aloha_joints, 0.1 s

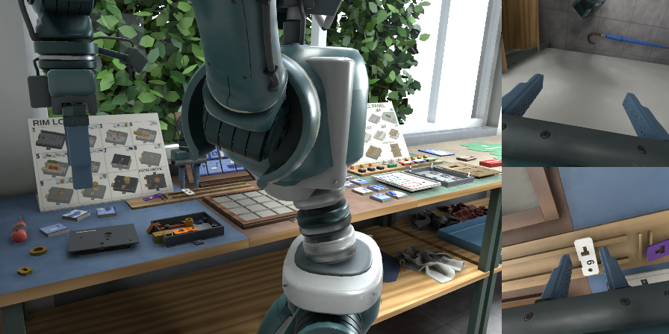R joints 71 73 -88 80 -92 73 -128, 439 -501 48, 0 0 -100, 70 71 0, 38. L joints 18 128 4 137 133 -79 78, 252 299 319, -1 -1 -100, -64 76 0, 110. Torso joints 406. Base. Camera -84 737 452, 24 -94 -25, -97 -25 2
[0.309, 2.237, 0.068, 2.392, 2.321, -1.384, 1.360, 1.00, 1.242, 1.276, -1.545, 1.403, -1.614, 1.272, -2.232, 0.35, 0.406, 0.000, 0.000, 0.000]

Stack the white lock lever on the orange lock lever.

[0.310, 2.237, 0.069, 2.391, 2.321, -1.384, 1.360, 1.00, 1.236, 1.275, -1.547, 1.401, -1.620, 1.262, -2.231, 0.35, 0.406, 0.000, 0.000, 0.000]
